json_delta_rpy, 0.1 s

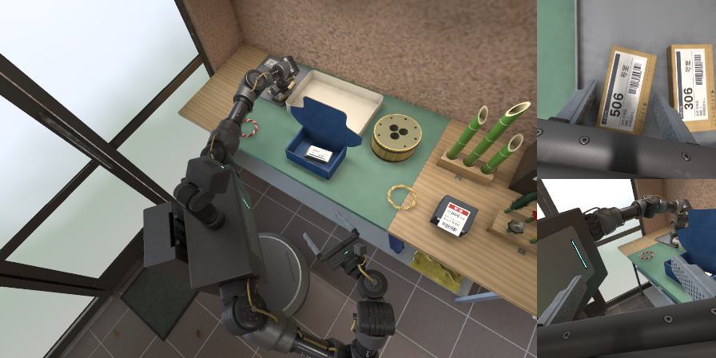R 356 -83 365, -34 94 -7, 94 34 -5, 110. L 391 822 26, -22 41 -88, 89 46 -1, 73. Base. Camera 275 -332 1217, -4 47 -88, 96 -23 -17

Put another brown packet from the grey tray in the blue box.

{"left": {"position": {"x": -0.4, "y": 0.4, "z": -1.5}}}
